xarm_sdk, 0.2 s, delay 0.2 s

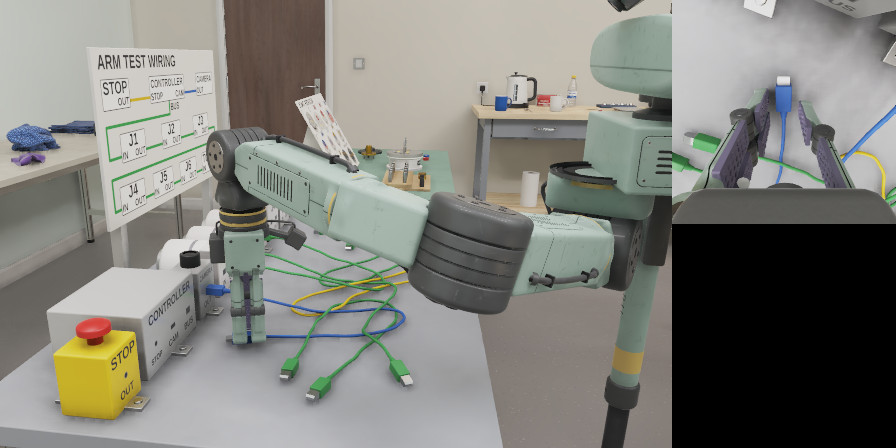R 701 77 28, 0 0 -100, 31 -95 0, 30. Base. Camera 461 804 398, 15 -95 -28, -99 -15 0
arm.set_servo_cartesian([700.9, 76.8, 27.9, -180.0, 0.3, 17.8])
arm.set_gripper_position(213)
base.move(0.0, 0.0, 0.0)

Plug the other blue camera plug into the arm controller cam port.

arm.set_servo_cartesian([700.9, 76.8, 19.9, -180.0, 0.2, 17.9])
